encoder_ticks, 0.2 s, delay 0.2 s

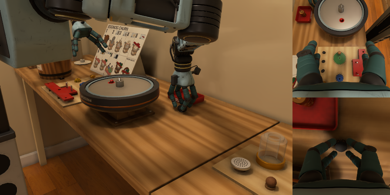R joints 76 35 -101 84 -101 69 -34, 510 -159 830, 3 1 -100, -5 -100 -1, 23, tips 19 -19 131, 19 20 131, -19 20 131, -19 -19 132. L joints 2 70 0 117 -68 86 -159, 370 242 1007, -8 -66 -74, -99 12 0, 112, tips 19 66 131, 19 -66 131, -19 -66 131, -19 66 131. Torso joints 729. Base. Camera -185 -729 1202, 62 69 -36, 74 -67 -2
2917,2444,904,3007,895,2835,1659,23,19,-19,131,19,20,131,-19,20,131,-19,-19,132,2076,2840,2043,3378,1271,3024,242,112,19,66,131,19,-66,131,-19,-66,131,-19,66,131,729,0,0,2048

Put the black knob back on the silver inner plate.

2902,2421,902,2964,908,2838,1636,0,19,-13,131,19,12,130,-19,10,130,-19,-9,131,2079,2839,2040,3376,1271,3025,242,112,19,66,131,19,-66,131,-19,-65,131,-19,66,131,729,0,0,2048
